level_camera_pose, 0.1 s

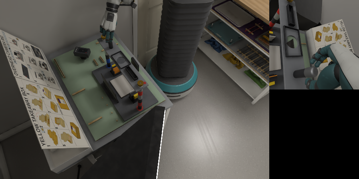R -140 785 817, -21 98 1, -13 -2 -99, 35, tips 15 21 124, 23 72 125, 6 72 125, -10 40 66, -22 39 59. Base. Camera 1948, -1 85 53, 100 1 0
R465696454479598501487498401035t500500500i500500500m500500500r500500500l500500500 B500500500

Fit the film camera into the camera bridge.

R465687454479598501487498401067t500481500i500519500m500520500l500500499
